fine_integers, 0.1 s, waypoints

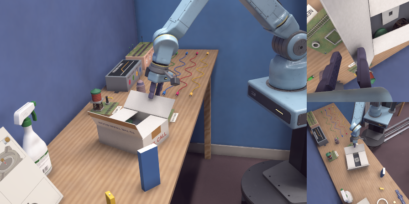R 647 22 124, 34 4 -94, 75 59 29, 30. Base. Camera 928 1112 642, -23 -87 -44, -95 29 -8
64660,2161,12398,12807,25370,2730,3000,0,0,0

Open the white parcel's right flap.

64394,1837,11180,12974,26168,2038,3000,-2,9,-5
